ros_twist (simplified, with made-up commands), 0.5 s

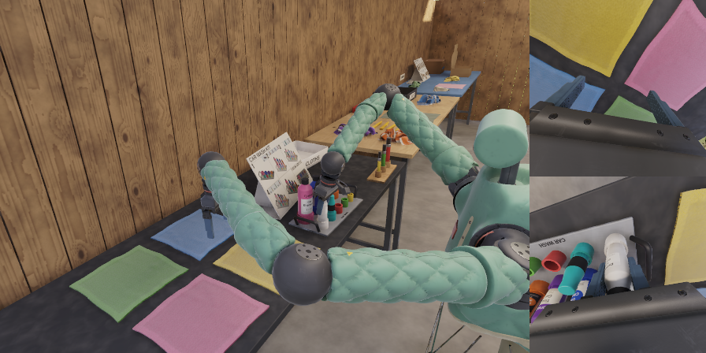R 609 -171 93, 19 -6 -98, 31 95 0, 36. L 888 176 183, 0 0 -100, 0 100 0, 110. Base. Camera 401 1067 774, 31 -87 -39, -95 -32 -5

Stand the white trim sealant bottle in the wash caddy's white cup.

right_twist: {linear: {x: 0.001, y: -0.001, z: -0.026}, angular: {x: 0.00, y: 0.00, z: 0.00}}
right_gripper: {position: 0.030}
left_twist: {linear: {x: 0.000, y: 0.000, z: 0.000}, angular: {x: 0.00, y: 0.00, z: 0.00}}
left_gripper: {position: 0.110}
cmd_vel: {linear: {x: 0.000, y: 0.000}, angular: {z: 0.000}}
